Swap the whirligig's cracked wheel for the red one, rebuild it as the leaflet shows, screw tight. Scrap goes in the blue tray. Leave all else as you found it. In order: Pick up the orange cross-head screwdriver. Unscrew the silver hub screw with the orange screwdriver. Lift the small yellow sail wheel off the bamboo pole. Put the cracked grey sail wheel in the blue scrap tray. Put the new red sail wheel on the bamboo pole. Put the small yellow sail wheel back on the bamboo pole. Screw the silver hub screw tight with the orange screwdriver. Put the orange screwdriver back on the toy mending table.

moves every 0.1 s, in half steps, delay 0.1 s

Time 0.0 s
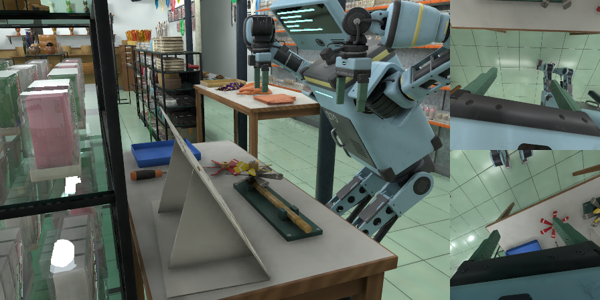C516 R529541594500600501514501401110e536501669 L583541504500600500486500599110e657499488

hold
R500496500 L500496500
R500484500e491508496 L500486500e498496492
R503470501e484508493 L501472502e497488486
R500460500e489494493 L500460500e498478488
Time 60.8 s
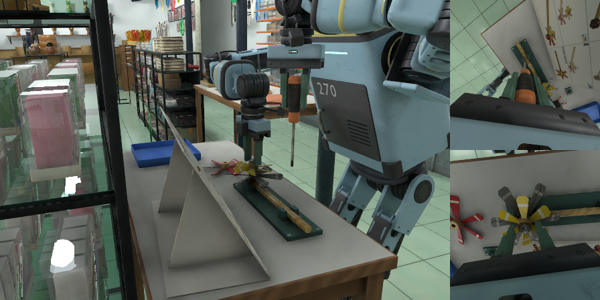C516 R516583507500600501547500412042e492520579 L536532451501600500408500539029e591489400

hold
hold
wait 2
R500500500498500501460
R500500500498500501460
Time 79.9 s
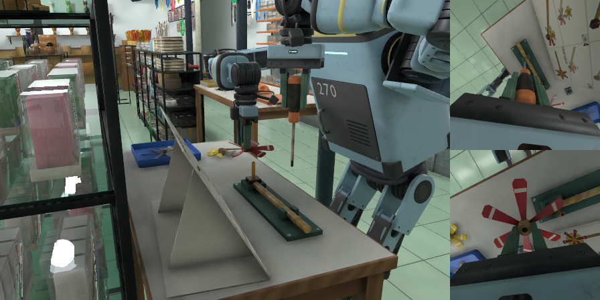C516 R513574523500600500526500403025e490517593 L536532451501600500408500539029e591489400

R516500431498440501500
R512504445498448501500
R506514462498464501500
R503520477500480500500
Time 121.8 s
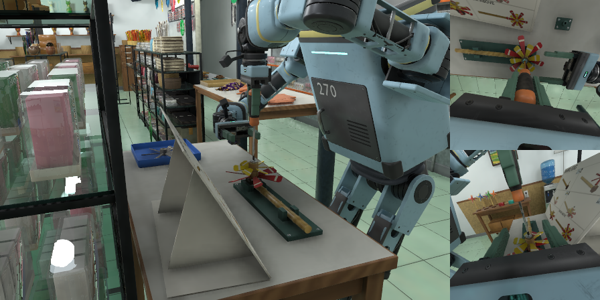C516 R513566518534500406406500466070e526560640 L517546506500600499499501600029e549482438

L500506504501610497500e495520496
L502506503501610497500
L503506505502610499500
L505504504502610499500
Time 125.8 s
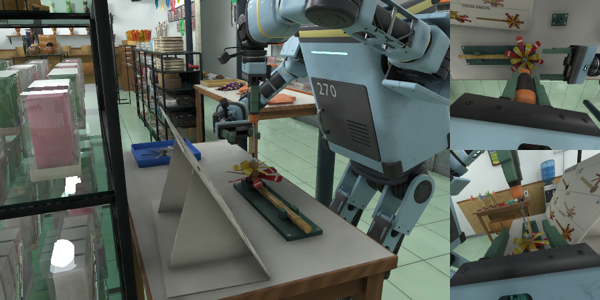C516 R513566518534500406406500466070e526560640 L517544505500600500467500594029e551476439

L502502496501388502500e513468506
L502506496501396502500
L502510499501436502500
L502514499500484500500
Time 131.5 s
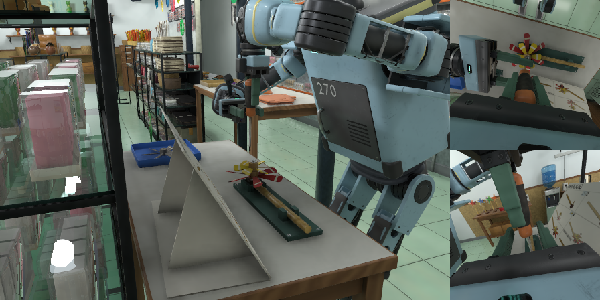C516 R517546506533500406406500467048e513552633 L517539507500600500534500406029e546491438

R500500500500500500460
R500500500500500500460
R500500500500500500460
hold
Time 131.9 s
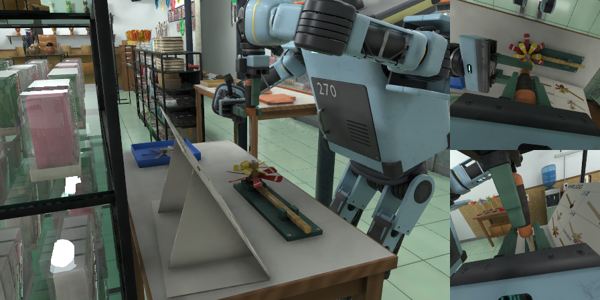C516 R517546506533500406406500467027e513552633 L517539507500600500534500406029e546491438

hold
hold
L500500500500500500519
hold
hold
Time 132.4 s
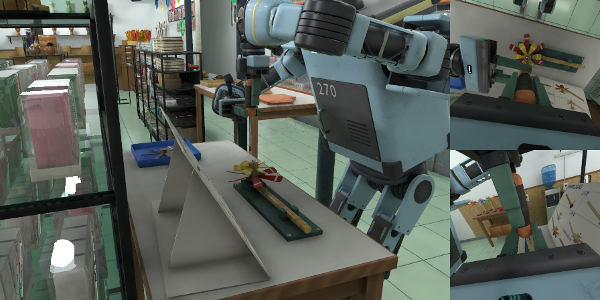C516 R517546506533500406406500467027e513552633 L517539507500600500534500406045e546491438

hold
L500488500
L500464500
L500438500
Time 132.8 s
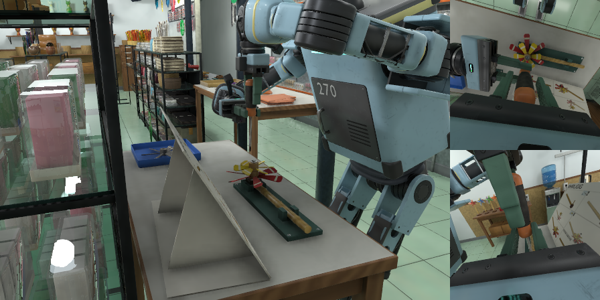C516 R517546506533500406406500467027e513552633 L517536507500600500534500406048e546490438

L500418500
L506420483e515458498
L517440453e529470470
L525464426e550470442
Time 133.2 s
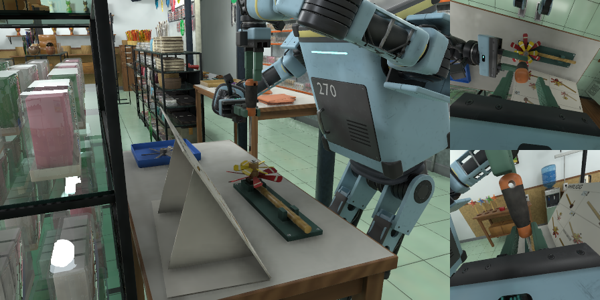C516 R517546506533500406406500467027e513552633 L518519503500600500533500406048e550482436

L529484410499500498500e564474427
L532494403e564494427
L532496403
R490502506509500495500 L533496408
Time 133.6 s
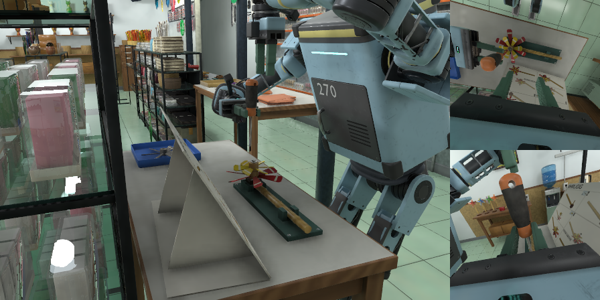C516 R517546506533500406406500467027e513552633 L525517482500600500533500406048e564480419

R471504514527502487500 L531496413
R452508525545506481500 L524496429e558504456
R438514533556510477500 L517498449e546492471
R428522539563516473500 L511498466e534488483
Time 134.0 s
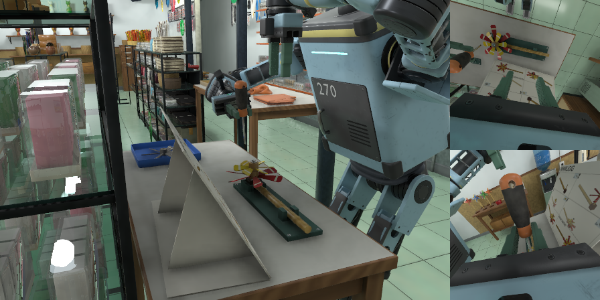C516 R508548511531524408406522474027e506534637 L531516466500600500533501406048e577482409

R416532543569524472500 L504502484
R408538545572530473500 L500500496
R406548545571536475500
R405550543569540479500
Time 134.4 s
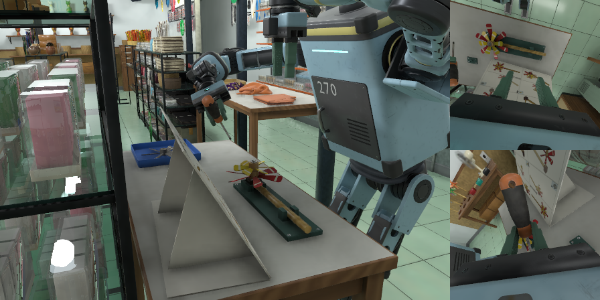C516 R488557521522564426412545513027e500515634 L532516464500600500533500406048e579481408

R406554542564544484500
R408558541560544489500
R409564538556544493500
R412566536552546498500
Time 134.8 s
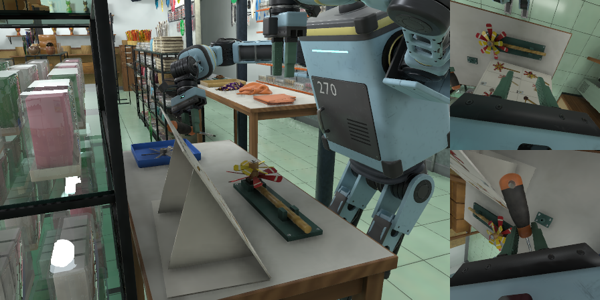C516 R467569530510590457429536560027e495508622 L532516464500600500533500406048e579481408

R415568532548546503500
R417568531544542505500
R424566528539540508500
R436566521533534509500
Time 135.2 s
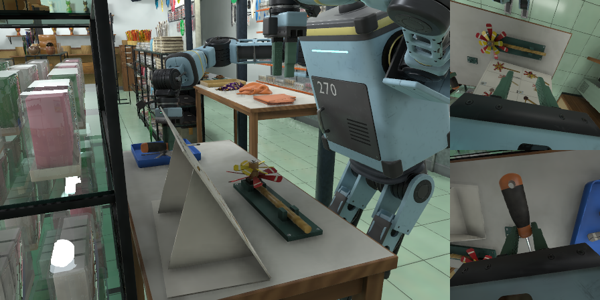C516 R448584538498599489454509588027e491508606 L532516464500600500533500406048e579481408

R464568509517518506500
R488568500505506501500
R498560497
R498550497e498524485
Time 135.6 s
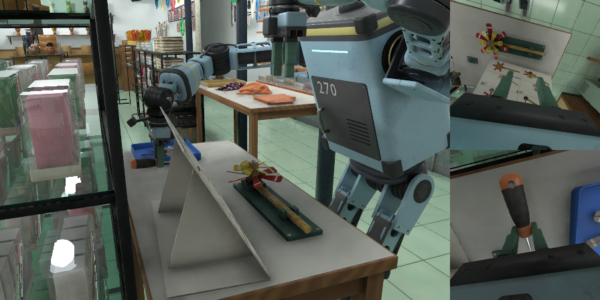C516 R443597540495600498462500593027e491515597 L532516464500600500533500406048e579481408

R500538496
R498526497
hold
R502506499
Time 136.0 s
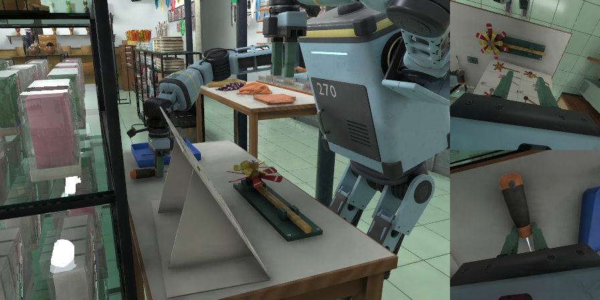C516 R442603539495600498462500592027e490518595 L532516464500600500533500406048e579482408

hold
hold
R500500500500500500511
hold
